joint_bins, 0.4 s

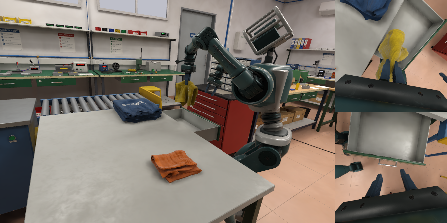R joints 85 66 -79 124 -93 77 -30, 422 -212 956, 25 24 -94, 97 -5 24, 49. L joints 133 14 -126 85 -45 76 46, 477 68 1060, 0 0 -100, -8 -100 0, 8. Torso joints 352. Base. Camera -109 1162 1274, 52 -79 -33, -82 -57 6

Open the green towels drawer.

128 128 128 128 128 128 128 113 128 128 128 128 128 128 128 11 128 108 111 163
